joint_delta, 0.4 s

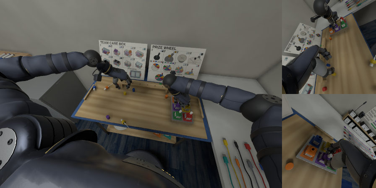R joints 81 10 -101 85 67 -111 155, 517 -73 96, 1 0 -100, 18 -98 0, 19, tips 15 29 124, 24 63 125, 6 63 125, -10 43 56, -22 41 51. L joints 108 83 -115 122 101 -47 -22, 430 280 193, 0 0 -100, -57 82 0, 34, tips 15 -22 124, 23 -71 125, 6 -71 125, -10 -40 66, -21 -40 59. Torso joints 720. Base. Head 23 53. Camera 119 30 624, 56 24 -79, 39 -92 0

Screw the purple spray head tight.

R509497488498512509501509t500496500i500505500m500505500r500500500l500500500 L499500500500500501500501t500500500r500500499l500500500
